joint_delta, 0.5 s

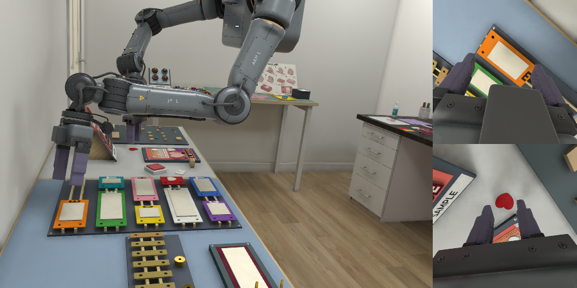R joints 74 32 -117 99 -57 -19 6, 385 -170 862, 0 0 -100, -52 -85 0, 39. L joints 19 16 -6 80 1 -91 26, 567 390 927, 13 30 -95, 45 -87 -21, 94. Torso joints 637. Base. Camera 475 1273 1276, -27 -92 -27, -96 25 10

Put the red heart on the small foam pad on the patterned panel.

R480480480459535501405500 B500500500
